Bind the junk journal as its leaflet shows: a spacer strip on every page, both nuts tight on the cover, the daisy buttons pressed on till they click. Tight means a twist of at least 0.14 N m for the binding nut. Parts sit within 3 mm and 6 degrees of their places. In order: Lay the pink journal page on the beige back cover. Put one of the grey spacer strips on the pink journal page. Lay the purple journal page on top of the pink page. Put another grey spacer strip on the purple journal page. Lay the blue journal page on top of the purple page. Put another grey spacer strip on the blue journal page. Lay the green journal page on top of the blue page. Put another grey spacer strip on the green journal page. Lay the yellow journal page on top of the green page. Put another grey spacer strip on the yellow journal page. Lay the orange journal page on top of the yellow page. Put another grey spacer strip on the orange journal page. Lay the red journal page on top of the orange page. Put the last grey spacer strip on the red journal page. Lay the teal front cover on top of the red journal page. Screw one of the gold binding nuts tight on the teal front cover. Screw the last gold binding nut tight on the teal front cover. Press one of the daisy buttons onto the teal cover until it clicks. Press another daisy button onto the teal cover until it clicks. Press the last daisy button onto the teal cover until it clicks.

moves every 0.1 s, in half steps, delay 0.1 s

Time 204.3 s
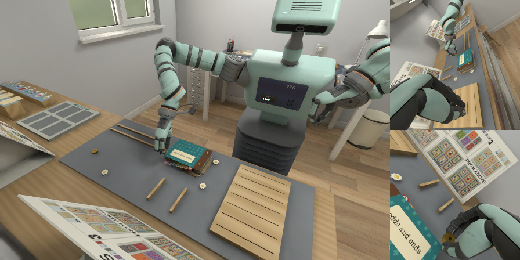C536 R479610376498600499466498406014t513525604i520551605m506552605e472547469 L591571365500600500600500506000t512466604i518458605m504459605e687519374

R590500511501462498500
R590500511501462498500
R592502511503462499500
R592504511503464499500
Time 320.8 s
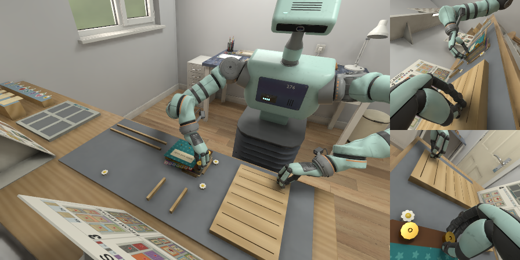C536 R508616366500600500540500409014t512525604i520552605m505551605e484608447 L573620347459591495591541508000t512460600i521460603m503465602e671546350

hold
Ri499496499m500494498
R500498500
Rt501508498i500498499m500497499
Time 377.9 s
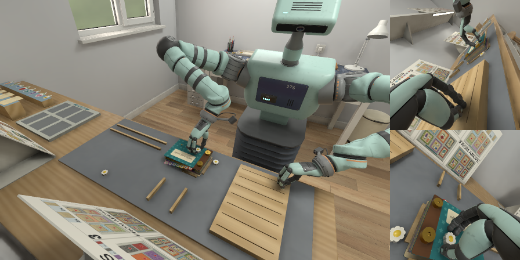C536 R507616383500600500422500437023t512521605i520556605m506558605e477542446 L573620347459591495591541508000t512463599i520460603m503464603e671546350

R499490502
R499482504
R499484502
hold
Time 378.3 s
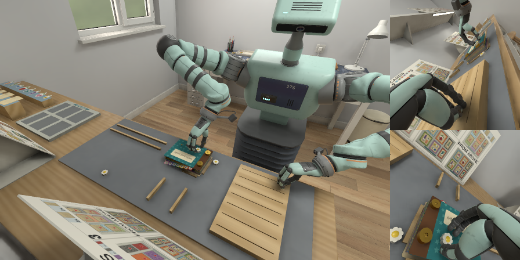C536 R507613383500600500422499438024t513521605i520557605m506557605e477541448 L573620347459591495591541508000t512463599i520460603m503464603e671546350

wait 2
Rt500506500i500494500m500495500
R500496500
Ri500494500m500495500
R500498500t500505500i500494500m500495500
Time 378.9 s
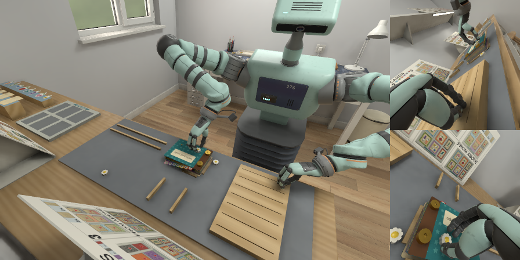C536 R507613383500600500422500437016t513525605i520553606m506554605e477540448 L573620347459591495591541508000t512463599i520460603m503464603e671546350

R500500500t500505500m500495500
Rt500508497i499495498m500496498
R499502502t500502500i500499500m500498500
R499504502
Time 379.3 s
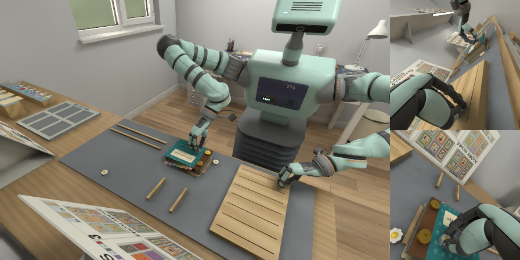C536 R507613383500600500422500437005t513531604i520547605m506548605e477540448 L573620347459591495591541508000t512463599i520460603m503464603e671546350

R500504500i500501501
R500506500
R500508500501500498500
R499510502i500502500
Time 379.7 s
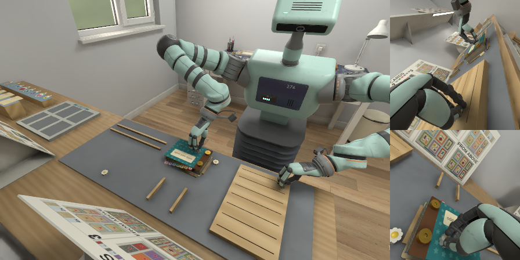C536 R507614383500600499422499437002t513532604i520546605m506547605e477541448 L573620347459591495591541508000t512463599i520460603m503464603e671546350

R499512502
Rm500501500
R499504502t500498501i501502501
R499494502t500497501i501502501m500501501 Lt496503502
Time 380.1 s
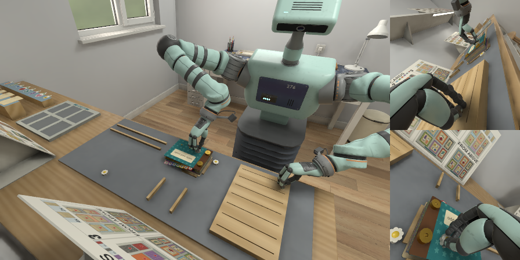C536 R507614383500600499422500437002t513532604i520547605m506547605e477541448 L573620347459591495591541508000t512463599i520460603m503464604e671547350

hold
R500494500
Rt500501500i500499500 Lt496503501
hold
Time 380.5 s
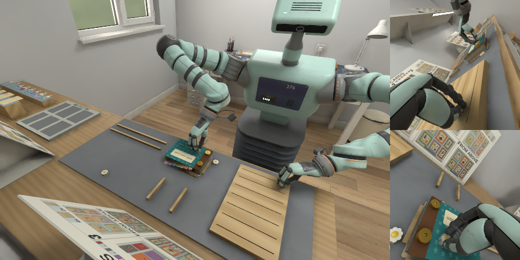C536 R507613383501600500422500437006t512530605i520549606m506548606e477541448 L573620347459591495591541508000t512463600i520460604m503464603e671546350

Rt500499500i500501500m500502500
R500498500499500502500t500493500i500507500m500507500
R500496500t500490500i500510500m500510500
hold
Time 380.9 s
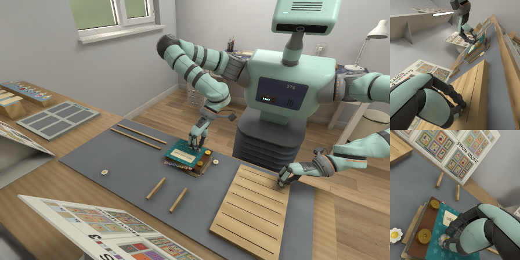C536 R507613383500600500422500437008t512529605i520550606m506550606e477541448 L573620347459591495591541508000t512463600i520460604m503464603e671546350

hold
hold
R500502500
R500506500
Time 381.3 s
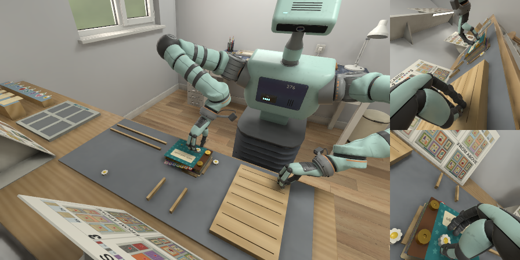C536 R507613383500600500422499437024t512521605i520558606m506558606e477540448 L573620347459591495591541508000t512463600i520460604m503464603e671546350

R500508500 Lt497504501
R500510500
R500510500
hold
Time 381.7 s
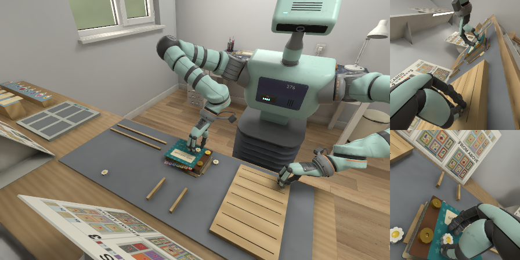C536 R507615383500600500422500437025t512521605i520558606m506558606e477541447 L573620347459591495591541508000t512463600i520460604m503464603e671546350

hold
hold
R501500503t500506500i500494500m500494500
R501502503
hold
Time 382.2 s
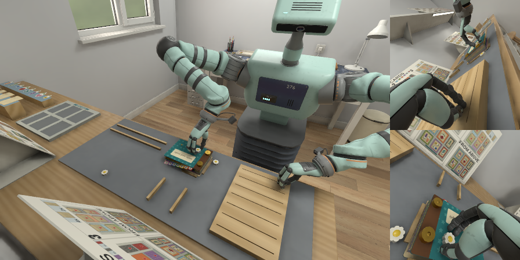C536 R507616383500600499422499437021t513522605i521556606m506556606e477542447 L573620347459591495591541508000t512463600i520460604m503464603e671546350

Rt501516495i499493497m499494497
R498500499t503524491i498490496m499490495
R498496499t502520493i498492497m499491496
Rt501513496i499495499m500494498
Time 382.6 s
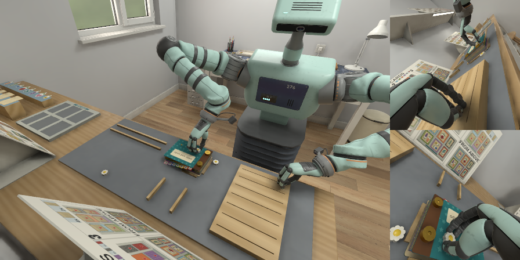C536 R507616383500600500422500437013t513527604i520551605m505554605e477542447 L573620347459591495591541508000t512463600i520460604m503464603e671546350

R500496500t501509497i499497499m500495498
hold
Rt500508497i499497499m500496498
Rt500507498i500498499
R500500500t500503500i500499500m500498500
R500502500t501500500i500501500m500500501
Rt500499500m500501500
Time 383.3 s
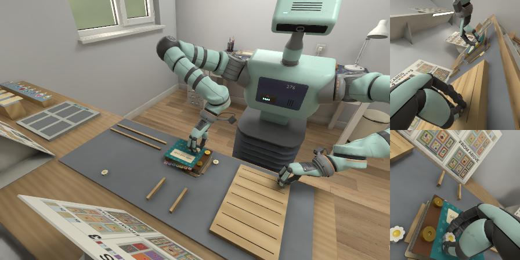C536 R507616383500600500422499437015t512526604i520552605m505554605e477542447 L573620347459591495591541508000t512463600i520460604m503464603e671546350

Rt500499500i500502500m500502500
R499488502t500498500i500503500m500503500
R501472503501498498500t500496500i500504500m500505500
R512468496501490498500t500493500i500506500m500505500
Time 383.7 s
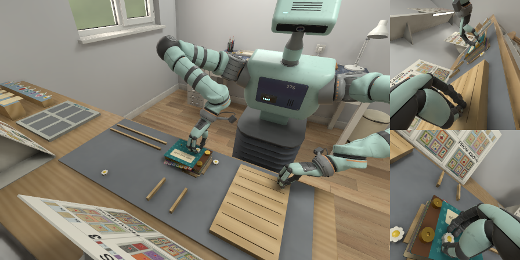C536 R507614383500600500422500437019t512524605i520554605m505557606e477541447 L573620347459591496591541508000t512463600i520460603m503464603e671546350

R528476487500478500500
R539486483500470500500t501497500i500504500
R541494483500468500500 Lt497504500
R540496485500466500500
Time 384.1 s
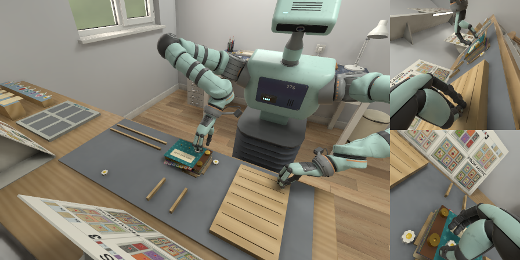C536 R513610380500600500434500425030t513518605i520560605m505561606e478539447 L573620347459591495591541508000t512463600i520460603m503464603e671546350

R538498484500466500500
R538510484500470500500
R535524486499472497500
R523532490499480497500
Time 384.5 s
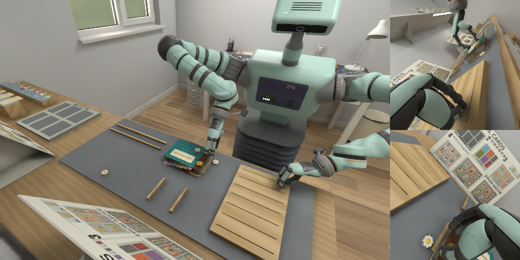C536 R522612377500600500454500411030t513518605i520561605m505561606e479540443 L573620347459591495591541508000t512464599i520460603m503464603e671546350

R508536497500490500500
R502526501 Lt497503502
hold
hold
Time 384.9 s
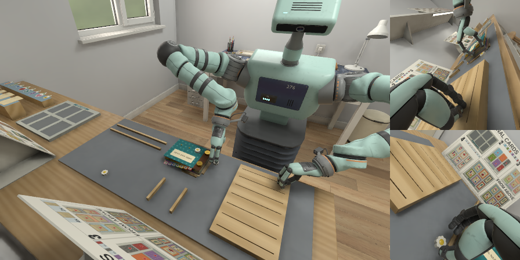C536 R524618376500600500461500408030t513518605i520561605m505561606e479545440 L573620347459591495591541508000t512464599i520460603m503464603e671546350

R500498500
hold
R500508500
R500520500
R500524500498500499500
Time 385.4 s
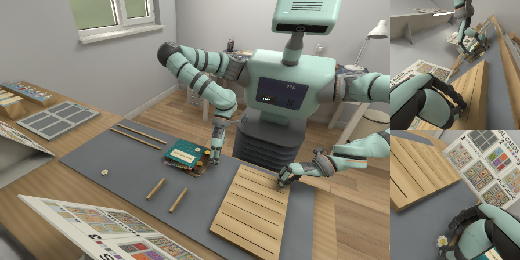C536 R524620376500600500460500408030t513518605i520561605m505561606e479545439 L573620347459591495591541508000t512463600i520460603m503464603e671546350

R500524500
R502516501
hold
R499500502m501500500
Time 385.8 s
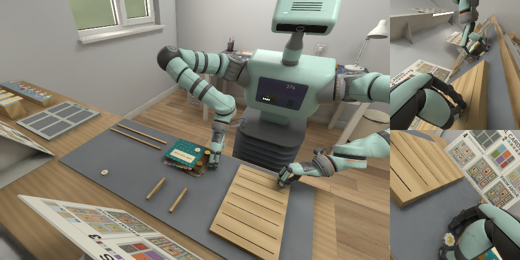C536 R524624375500600499460500408030t513518605i520561605m505561605e478548438 L573620347459591495591541508000t512463600i520460603m503464603e671546350

hold
Rt500502500m501498500
Rt500505500i500494500m500495500
Ri500490500m500495500
Rt500506500i500493500m500494500
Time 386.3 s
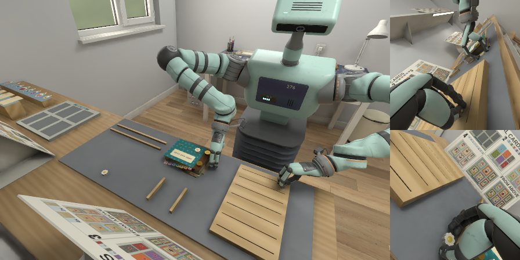C536 R524624376500600499460500408026t513519605i520558605m506558605e478549438 L573620347459591495591541508000t512463600i520460603m503464603e671546350

Rt500506500i500495500m500495500
Rt500506500m500495500
Rt500504499i500500501m500499499
Rt500507498i500498500m500497499
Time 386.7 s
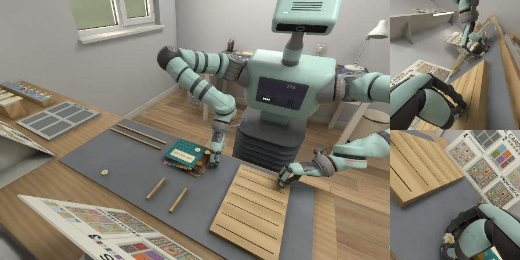C536 R524624376501600500460500408017t513522605i520552605m506553606e478548438 L573620347459591495591541508000t512463600i520460603m503464603e671546350

Rt500511497i499496499m499496498
Rt501512497i499494498m499494498
hold
R499486502500502500500m500493497
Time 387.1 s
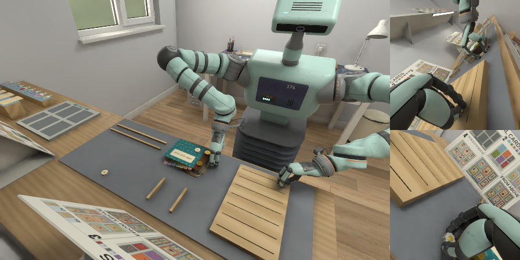C536 R524624376500600499460500408014t513525604i520551605m505553605e478549438 L573620347459591495591541508000t512463600i520460603m503464603e671546350

R500468500
R497446501500504500500t500510497
R494430504500506500500
R475442514500516500500
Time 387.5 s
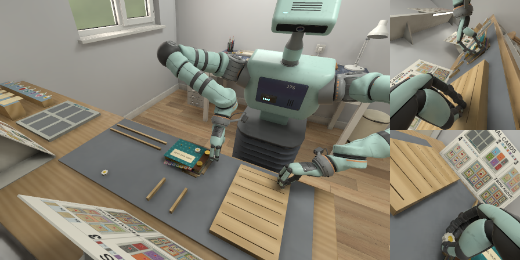C536 R523615376501600499458500409014t514525605i520550605m505552605e478545440 L573620347459591496591541508000t512463600i520460603m503464603e671546350

R450468524500526500500
R438490528502532501500
R437498530502534501500
R440502529500534500500
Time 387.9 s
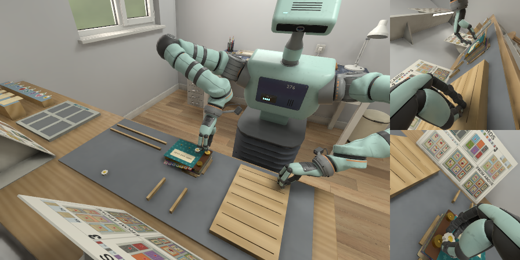C536 R513610381501600500441500419014t513525604i520550605m505552605e477541449 L573620347459591495591541508000t512463600i520460603m503464603e671546350

R443504527500534500500
R450506524501530503500
R461510519501522503500
R476508512500512500500
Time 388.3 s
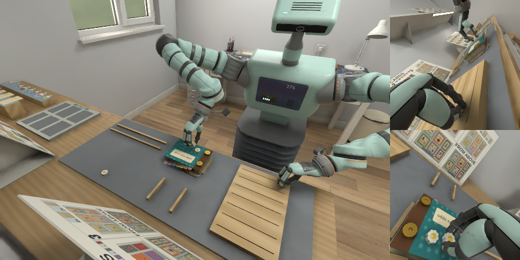C536 R501611387500600499424500435014t513525604i520550605m505552605e475541457 L573620347459591495591541508000t512463600i520460603m503464603e671546350

hold
hold
R501506498501500503500
R499514497503500503500t499511497m500494498
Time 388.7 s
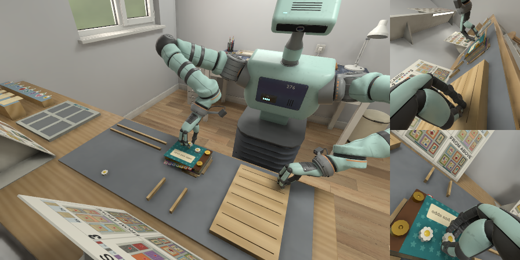C536 R499612388501600499422500438014t513525604i520550605m505552605e474542459 L573620347459591495591541508000t512463600i520460603m503464603e671546350

R499512497
R500506500
R502504501 Li500501499
R502504501
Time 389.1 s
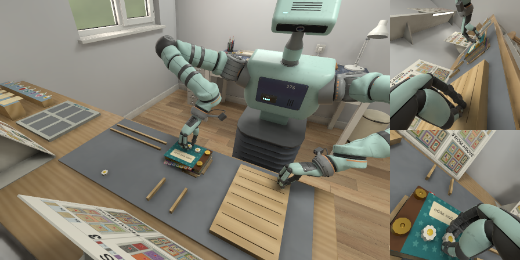C536 R499615387499600501422500438014t513525604i520550605m506552605e474543456 L573620347459591495591541508000t512463600i520460603m503464603e671546350

R499504502
hold
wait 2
Rt500505499i500498499m500497499
Rt500501500i500500501m500499500
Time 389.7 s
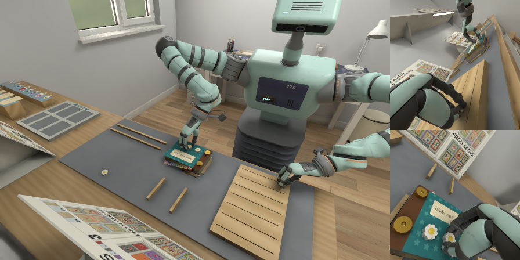C536 R499616387499600500422500438014t513525604i520550605m506552605e474543456 L573620347459591495591541508000t512463600i521460603m503464603e671546350

Rt500499500i500501500m500501500
Rt500499500i500502500m500502500
Rt500498500i500503500m500503500
Rt500497500i500503500m500503500
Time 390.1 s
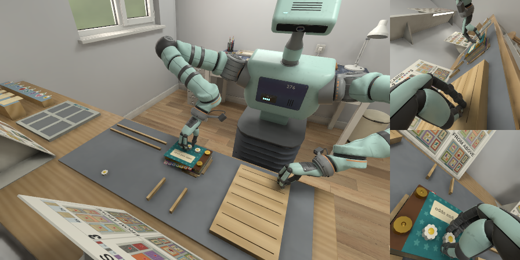C536 R499616387499600500422500438016t513523605i520551606m506553605e474543456 L573620347459591495591541508000t512463600i521460603m503464603e671546350

R500498500 Li499501499
Rt500497500i500502500
Rt500497500
Rt500499500
R502492501
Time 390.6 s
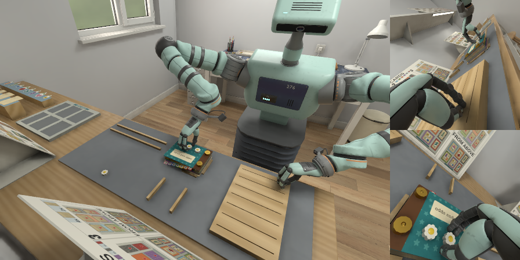C536 R499616387499600501422500438023t512520605i520555605m506557605e474543456 L573620347459591495591541508000t512463600i520460603m503464603e671546350

R501484503498500499500t500501500
R499482502t500502500i500502500
hold
hold
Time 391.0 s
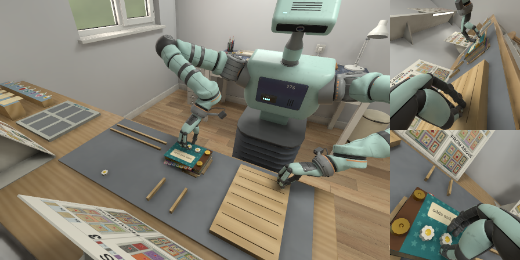C536 R499613388500600500422500438023t513521605i520556605m506557605e474543458 L573620347459591495591541508000t512463600i520460603m503464603e671546350

hold
R502496501t500505500i500494500m500495500
R502494501
Rt500505500i500494500m500494500
Rt500505500i500495500m500494500
